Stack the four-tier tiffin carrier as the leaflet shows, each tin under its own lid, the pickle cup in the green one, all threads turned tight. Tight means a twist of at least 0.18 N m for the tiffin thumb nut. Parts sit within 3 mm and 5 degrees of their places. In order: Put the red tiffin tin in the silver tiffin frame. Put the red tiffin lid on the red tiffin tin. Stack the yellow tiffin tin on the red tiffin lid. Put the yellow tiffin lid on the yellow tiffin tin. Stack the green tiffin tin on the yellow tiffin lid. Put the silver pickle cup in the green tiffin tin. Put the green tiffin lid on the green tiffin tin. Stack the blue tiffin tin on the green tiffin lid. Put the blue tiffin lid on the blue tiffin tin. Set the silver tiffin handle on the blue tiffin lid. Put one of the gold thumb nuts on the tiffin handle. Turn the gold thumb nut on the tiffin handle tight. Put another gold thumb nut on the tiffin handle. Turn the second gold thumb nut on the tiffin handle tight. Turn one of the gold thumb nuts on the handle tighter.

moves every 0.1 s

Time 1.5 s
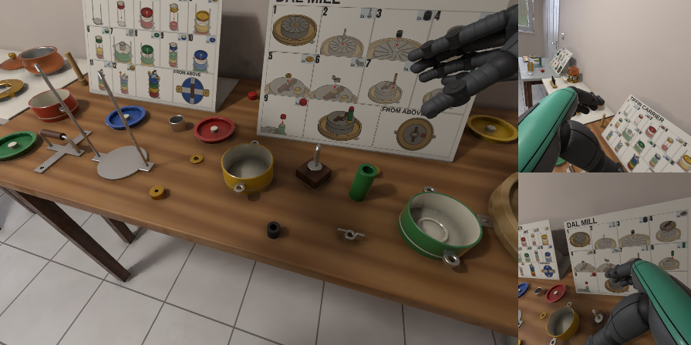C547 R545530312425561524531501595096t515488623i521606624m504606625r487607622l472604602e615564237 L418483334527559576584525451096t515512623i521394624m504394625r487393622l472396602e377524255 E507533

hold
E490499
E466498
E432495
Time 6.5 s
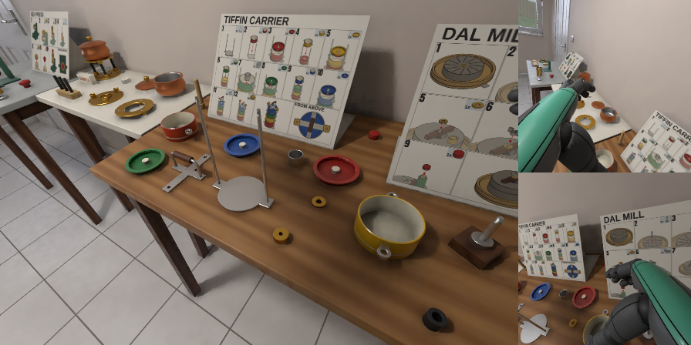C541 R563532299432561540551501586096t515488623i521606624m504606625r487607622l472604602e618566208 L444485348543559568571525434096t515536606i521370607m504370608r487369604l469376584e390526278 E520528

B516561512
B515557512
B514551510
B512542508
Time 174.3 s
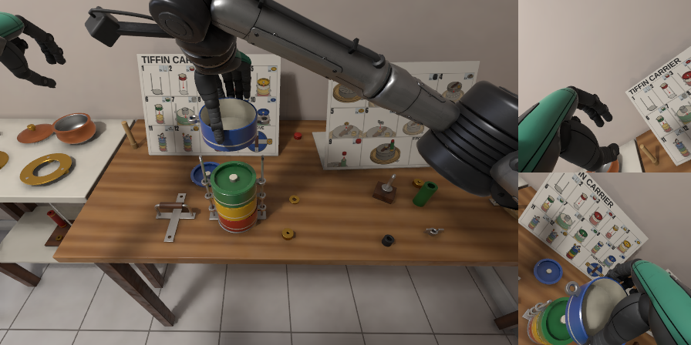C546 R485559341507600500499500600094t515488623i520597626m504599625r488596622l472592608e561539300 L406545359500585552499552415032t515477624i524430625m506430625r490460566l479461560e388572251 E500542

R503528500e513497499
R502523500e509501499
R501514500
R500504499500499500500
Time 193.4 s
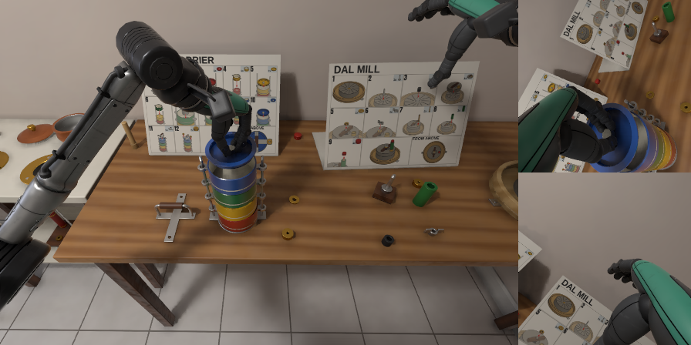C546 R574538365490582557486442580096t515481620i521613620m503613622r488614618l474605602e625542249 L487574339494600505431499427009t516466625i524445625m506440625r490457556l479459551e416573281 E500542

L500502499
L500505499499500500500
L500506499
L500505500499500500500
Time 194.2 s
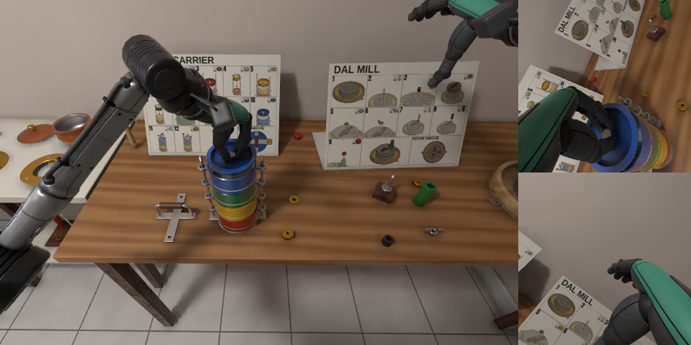C546 R574538364490582557486442580096t515481620i521613620m503613622r488614618l474605602e625542249 L487578339494600502431498427009t516466625i524445625m506440625r490457556l479459551e415575279 E500542

L500504500
L500505500t498491497i499502499m500507497
L500505500
L500505500
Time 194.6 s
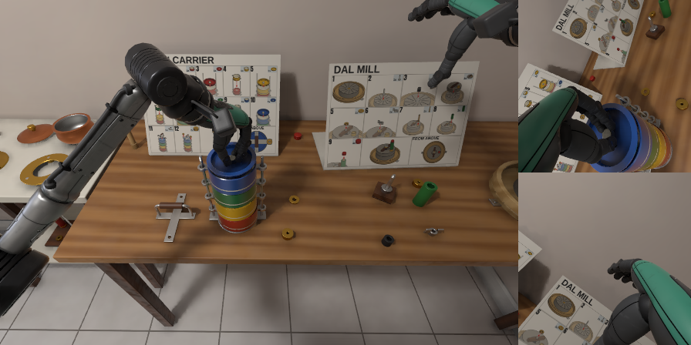C546 R574538364490582557486442580096t515481620i521613620m503613622r488614618l474605602e625542249 L487580339494600502431498427009t515466625i524445625m506440625r490457556l479459551e415576278 E500542

L500505499
L500505499
L500505500
L500499500
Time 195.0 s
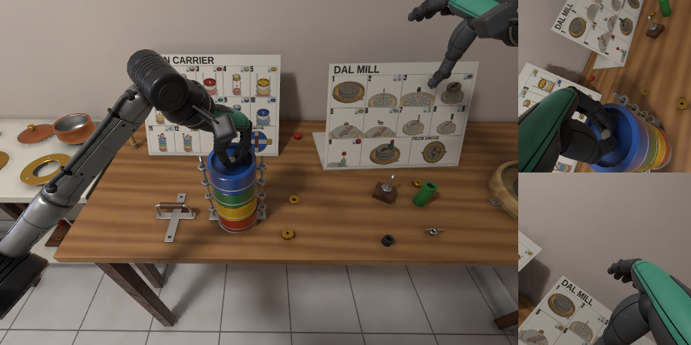C546 R574538365490582557486442580096t515481620i521613620m503613622r488614618l474605602e625542250 L487582339494600503431498427009t515467625i523446625m506440624r490457556l479459551e415576278 E500542

hold
hold
hold
hold
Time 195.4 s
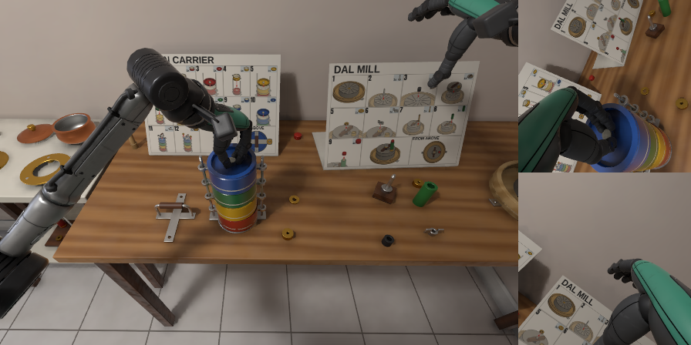C546 R574538364490582557486442581096t515481620i521613620m503613622r488614618l474605602e625542249 L487582339494600502431498427009t515467625i523446625m506440625r490457556l479459551e415576278 E500542

hold
L500500500
L500501500
L500502500
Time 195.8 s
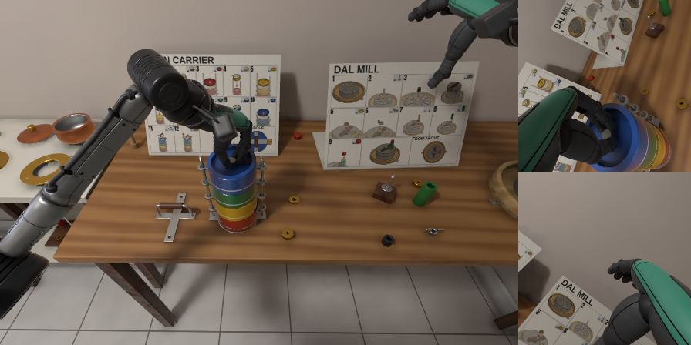C546 R574538364490582557486442580096t515481620i521613620m503613622r488614618l474605602e625542249 L487582339494600502431498427009t515467625i523446625m506440625r490457556l479459551e415576278 E500542

L500503499
L499503499
L499502500
L500503500
L500500500
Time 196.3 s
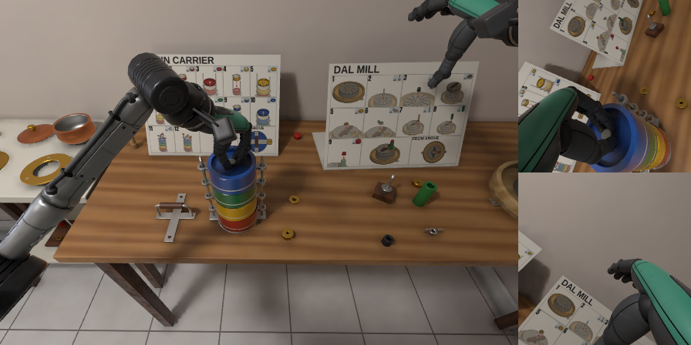C546 R574538365490582557486442580096t515481620i521613620m503613622r488614618l474605602e625542250 L487583339494600503431498427009t515467625i523446625m506440625r490457556l479459551e414577277 E500542

hold
Lt501491497i500501500
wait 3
Lt500492498m500506498
Lt500496499m500503499
Lt500501500i500499500m500499500
hold
Lt500501500i500498500m500498500
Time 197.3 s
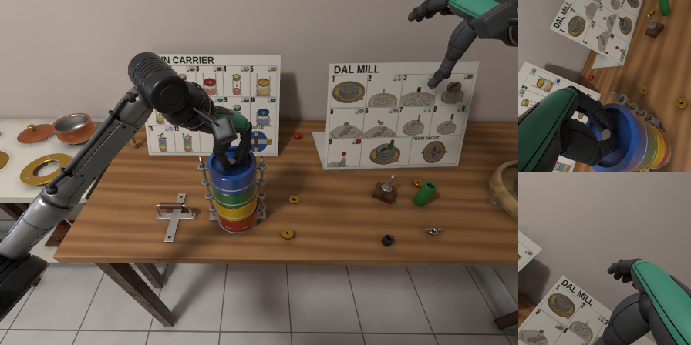C546 R574538365490582557486442580096t515481620i521613620m503613622r488614618l474605602e625542249 L487583339494600502431498427012t515468624i524445625m506438625r490457556l479459551e414576277 E500542

Lt500502500i500497500m500498500
Lt500504500i500495500m500496500
Lt500509500i501484500m500491500r500502503l500501502
Lt500507500i501483500m500493500r500503504l500502505
Lt500504500i500484500r500502507l500501504
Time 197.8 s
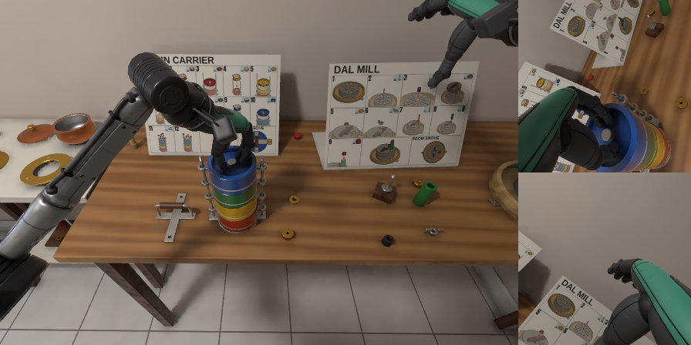C546 R574538365490582557486442580096t515481620i521613620m503613622r488614618l474605602e625542249 L487583339494600502431498427030t515476625i524432625m506430625r490459559l478460554e415576277 E500542

Li499490500
Li499495500r500500504l500500502
Li500499500
Li500501501r500500502l500500502
Li500502501
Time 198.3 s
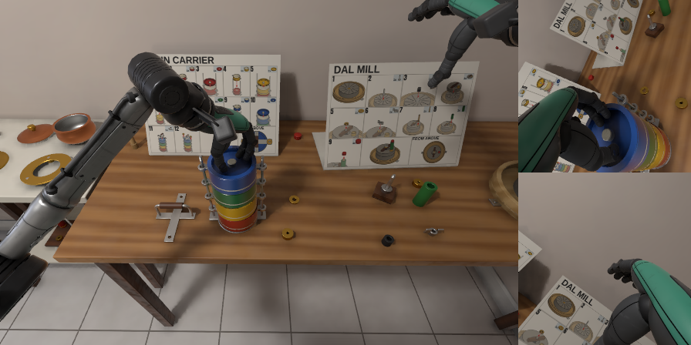C546 R574538365490582557486442580096t515481620i521613620m503613622r488614618l474605602e625542250 L487583339495600503431498427036t515477625i523424625m506429625r490460566l478460558e414576277 E500542

Li500503501l501500501
Li500504500l501500501
L500497500i500505500
L500493500i500505500l500501501
L500487500
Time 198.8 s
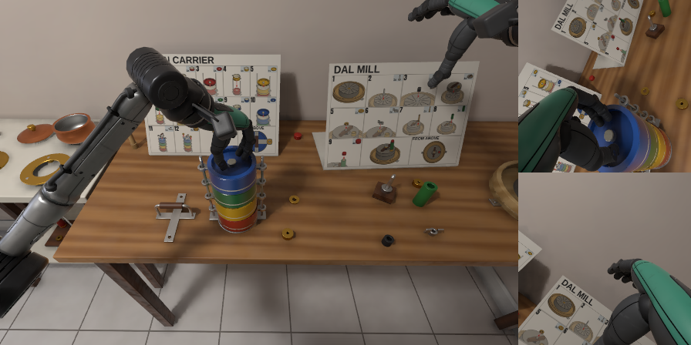C546 R574538364490582557486442581096t515481620i521613620m503613622r488614618l474605602e625542249 L487581339494600502431498427033t515477625i523429626m506429625r490460566l479461559e415576278 E500542

L500483500
L500486500
hold
L500498499
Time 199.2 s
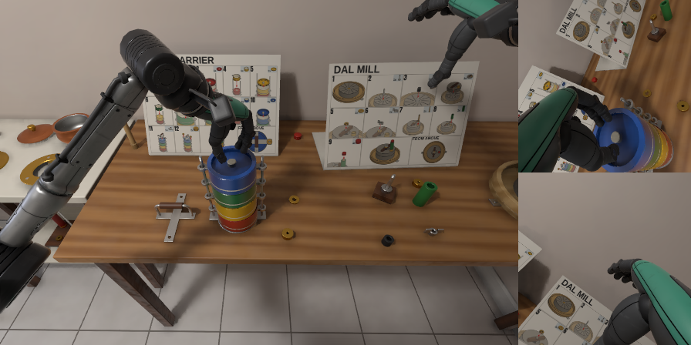C546 R574538365490582557486442580096t515481620i521613620m503613622r488614618l474605602e625542249 L487577339494600502431498427033t515477625i523430626m506429625r490460566l478461560e416574280 E500542

hold
hold
L500500500
L498498499500499500500t500501500i500499500
L494490495501498500500
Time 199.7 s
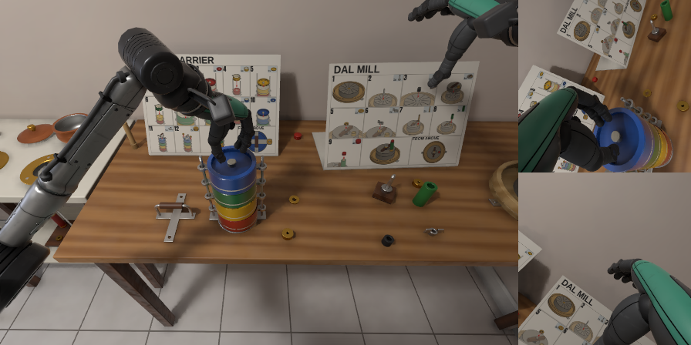C546 R574538364490582557486442580096t515481620i521613620m503613622r488614618l474605602e625542249 L486576339494600502432498427033t515477625i523430626m506429625r490460566l478461560e415574280 E500542

L488484487502496499500
L478484477504491497500
L469490470506486496500
L464499471507484496500
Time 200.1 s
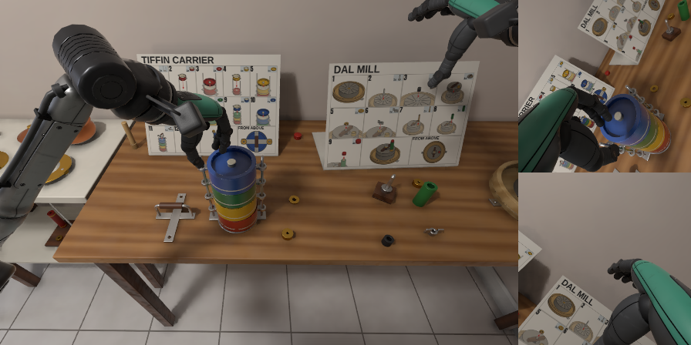C546 R574538365490582557486442580096t515481620i521613620m503613622r488614618l474605602e625542249 L476570329498600510444507417034t515478625i523429626m506429625r490460566l478461560e407575273 E500542

L464510478506484496500
L468523491506484496500
L472533502507484496500
L473539507507485497500
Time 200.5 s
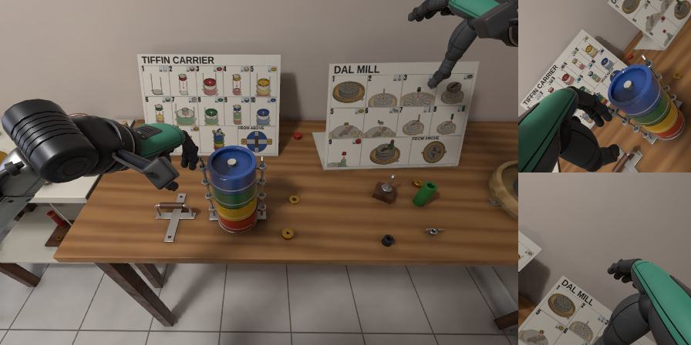C546 R574538365490582557486442580096t515481620i521613620m503613622r488614618l474605602e625542249 L463581326501598519465519408034t515478625i523429626m506429625r490460566l478461560e395579253 E500542

L473542509506485497500
L473544510506485496500
L473543511507485496500
L475540510507486497500
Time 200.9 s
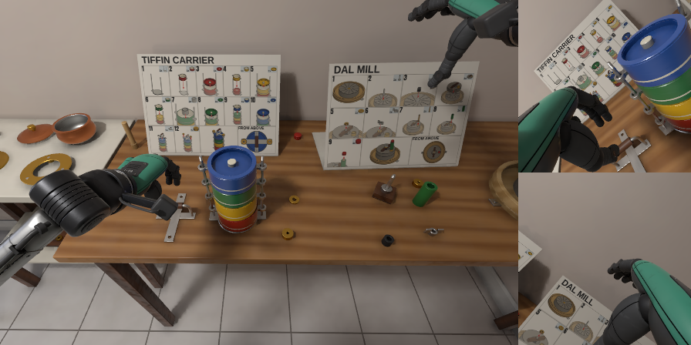C546 R574538365490582557486442580096t515481620i521613620m503613622r488614618l474605602e625542250 L452599331502596529487529405034t515478625i523429626m506429625r490460566l478461560e391581235 E500542

L479535508506487498500
L485527506504490498500
L490517504503494499500
L495508502
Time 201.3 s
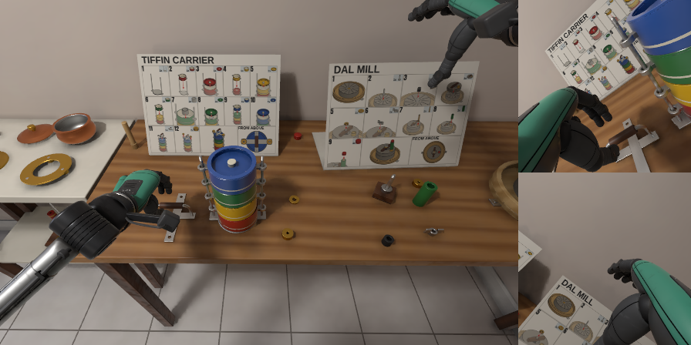C546 R574538365490582557486442580096t515481620i521613620m503613622r488614618l474605602e625542249 L446608333500594534499534406034t515478625i523429626m506429625r490460566l478461560e394585227 E500542

hold
hold
hold
L501509506
L502518512
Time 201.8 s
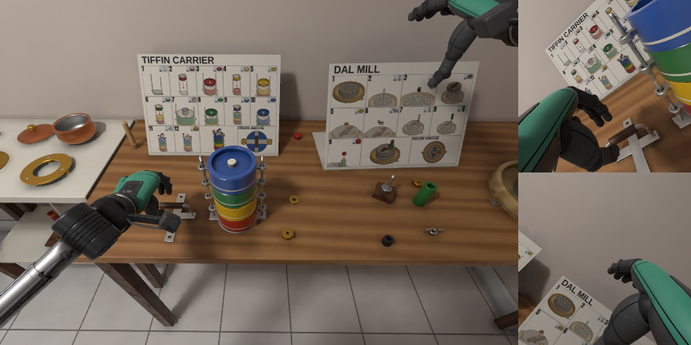C546 R574538365490582557486442580096t515481620i521613620m503613622r488614618l474605602e625542250 L446610335500594534499534406034t515478625i523429626m506429625r490460566l478461560e395586227 E500542

L502522512
L502520509500501499500
L501518504
L500514501
